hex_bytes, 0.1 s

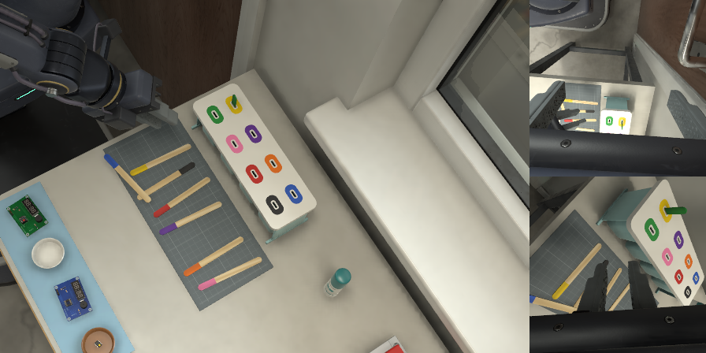R -36 1061 516, 61 79 4, 79 -61 -6, 22. L -53 872 710, 0 100 0, 84 0 54, 110. Camera 1171, 11 92 37, 99 -12 0

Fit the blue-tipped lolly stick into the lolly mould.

7EE7977ED880772678CD8800800800800800800000
